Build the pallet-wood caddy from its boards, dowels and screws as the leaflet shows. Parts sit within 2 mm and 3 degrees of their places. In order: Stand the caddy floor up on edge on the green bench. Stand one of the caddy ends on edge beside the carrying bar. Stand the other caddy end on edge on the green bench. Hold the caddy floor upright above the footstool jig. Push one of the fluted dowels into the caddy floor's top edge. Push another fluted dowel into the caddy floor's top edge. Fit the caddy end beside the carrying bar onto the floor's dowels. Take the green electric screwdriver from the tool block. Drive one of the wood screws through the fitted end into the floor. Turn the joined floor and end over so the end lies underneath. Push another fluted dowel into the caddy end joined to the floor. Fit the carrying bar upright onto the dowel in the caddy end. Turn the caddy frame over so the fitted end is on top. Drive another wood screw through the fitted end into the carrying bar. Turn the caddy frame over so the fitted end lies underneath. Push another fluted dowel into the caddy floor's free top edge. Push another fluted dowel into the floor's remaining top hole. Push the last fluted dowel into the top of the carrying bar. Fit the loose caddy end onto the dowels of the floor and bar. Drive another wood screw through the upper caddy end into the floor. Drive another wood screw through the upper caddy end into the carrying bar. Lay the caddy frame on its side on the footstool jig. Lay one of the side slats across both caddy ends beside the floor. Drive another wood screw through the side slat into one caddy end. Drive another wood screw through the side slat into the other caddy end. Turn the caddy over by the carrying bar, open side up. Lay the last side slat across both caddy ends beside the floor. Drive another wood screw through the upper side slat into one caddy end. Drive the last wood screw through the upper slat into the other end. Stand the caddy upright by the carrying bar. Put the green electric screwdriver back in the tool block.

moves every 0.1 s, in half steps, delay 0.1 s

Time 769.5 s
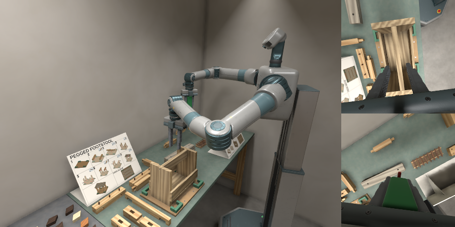C517 R541614640500600501598499522042e608541692 L506629504500600499580499440045e548576431

R554526609500526500500e581512548
R553526607500526500500e581516543
R551524607502526499500e580512539
R551524607502526499500e579508536
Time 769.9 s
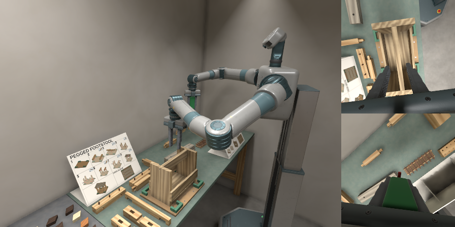C517 R548619657501600500600499508042e619543698 L506629504500600499580499440045e548576432

R552524609502526499500
R551522607500526500500
R552522607501526502500
R551524607501524502500
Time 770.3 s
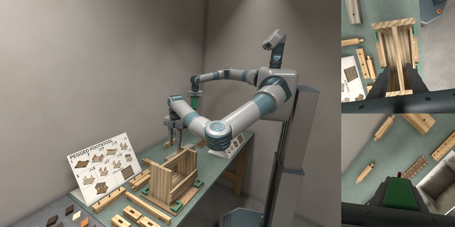C517 R558624678501600500600499490042e637545706 L506629504500600499580499440045e548577432

R551524607501524502500e564508515
R551524607502526499500e559502513
R551524607502526499500e549502509
R551526605502526499500e549506507
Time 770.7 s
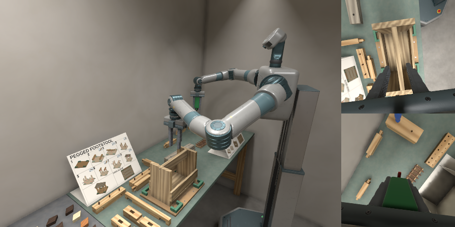C517 R566630697501600500597499475042e649546708 L506629504500600499580499440045e548577432

R551524605500526500500e546504506
R551524607501526502500
R553524607503526501500
R551522607503526501500
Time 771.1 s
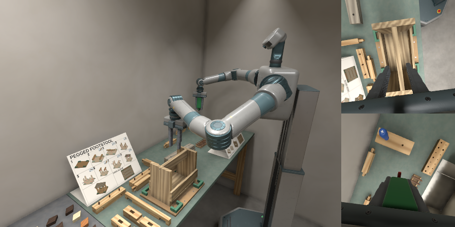C517 R575635716500600500592500460042e658547709 L506629504500600499580499440045e548576432

R551522605502524499500
R547526598502524499500
R543530587502522499500
R533536563503516501500
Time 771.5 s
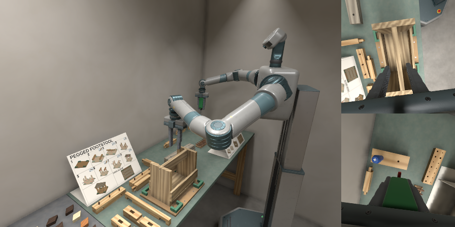C517 R583640734501600500585499447042e661549710 L506629504500600499580499440045e548576432

R521540539503510501500
R512536517
R504526505
R501514497500500500500
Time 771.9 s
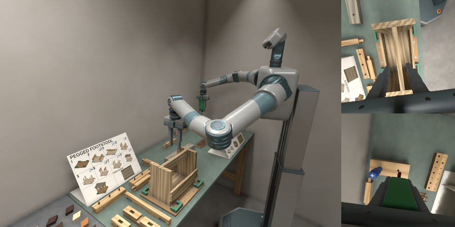C517 R586647740500600501583500444042e661552709 L506629504500600499580499440045e548576432

hold
hold
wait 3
R503494495 L501500496
R502492493 L500500494
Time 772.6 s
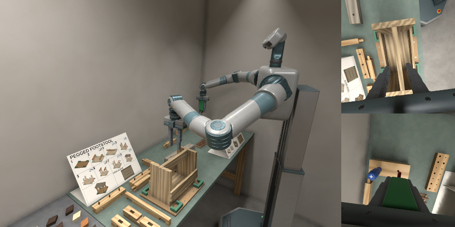C517 R585648740500600500583500444042e660552709 L506629504500600499580499440045e548576432

R500492494
R500492494 L500498494
hold
hold
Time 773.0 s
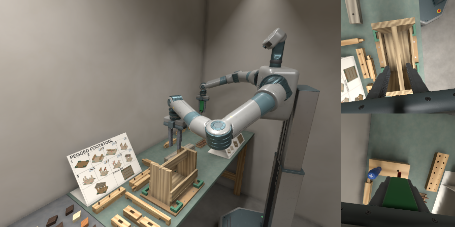C517 R585648739500600500583500444042e660552709 L506629504500600499580499440045e548576431

hold
R501502497
R501510497
R501526496e480506498
R501538496
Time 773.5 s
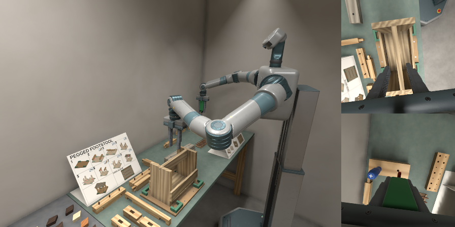C517 R585649739500600500583500444042e660552709 L506629504500600499580499440045e548576431

R501544496
R503544497
R503536497
R503528497
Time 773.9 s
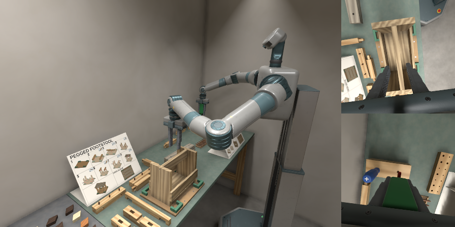C517 R585658739500600500583500444042e657555709 L506629504500600499580499440045e548576431

R501522497
R501520496
R501524497
R501528497
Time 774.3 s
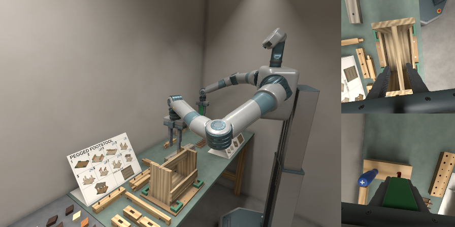C517 R585663739500600500583500444042e655558708 L506629504500600499580499440045e548576431

R499534498
R501548496
R501562497
R500560500
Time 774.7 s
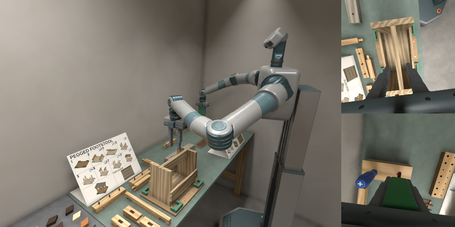C517 R585668738500600502583501444042e653561707 L506629503500600499580500440045e548576431

R499534498
R503520497
R503508497
R501502497
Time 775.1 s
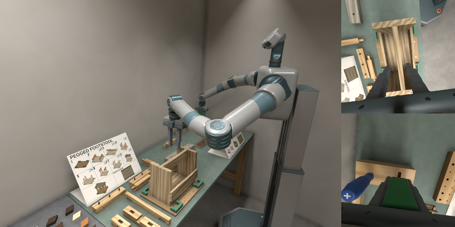C517 R585676739501600500583499444042e651564706 L506629504500600499580499440045e548576431

R501500497
hold
hold
hold
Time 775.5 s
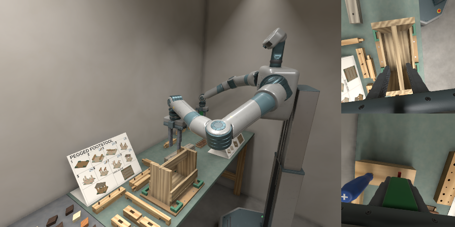C517 R585677739500600500583500444042e651565706 L506629504500600499580499440045e548576431

hold
R501496497500500500528
hold
hold
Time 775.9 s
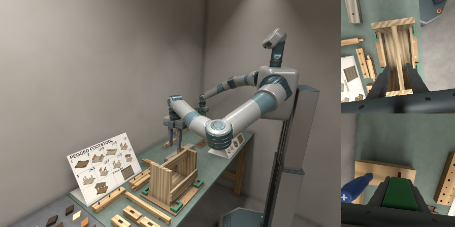C517 R585676739500600500583500444070e650565706 L506629504500600499580499440045e548576431

hold
hold
hold
R503494497
R503480497
